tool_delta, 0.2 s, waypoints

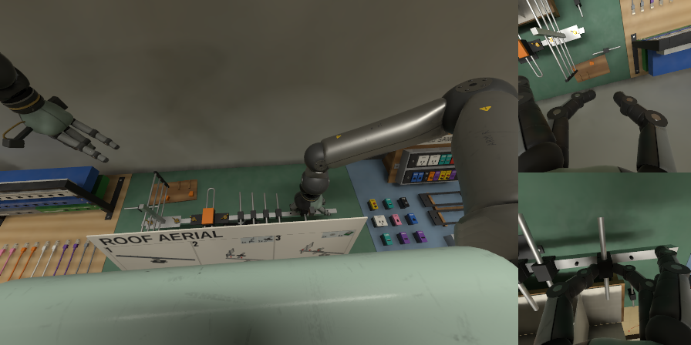R 172 702 260, 8 100 1, 99 -8 6, 15, tips 0 -16 144, 23 79 145, 0 16 146, -23 86 142. L -505 435 348, 0 100 0, -96 0 27, 26, tips 0 23 144, 23 -102 129, 0 -21 147, -23 -102 129. Base. Camera 847, 0 85 52, 100 0 0

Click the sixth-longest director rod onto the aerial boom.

R500500504500500500485t500532481i500501500m500453467r500503498 L500500500500500500501t500499500i500500500m500500500r500500500 B500500500
